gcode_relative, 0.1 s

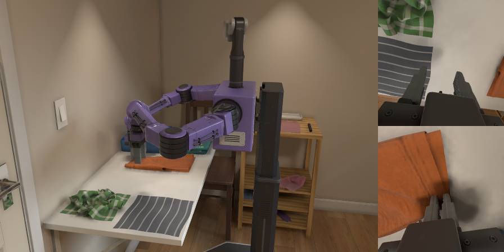R 576 -80 800, 0 0 -100, 100 0 0, 10. L 426 244 943, 0 0 -100, 0 -100 0, 51. Base. Camera -61 1535 1526, 20 -93 -31, -98 -21 0

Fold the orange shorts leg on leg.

T1 G91 G1 X-0.2 Y1.0 Z3.6
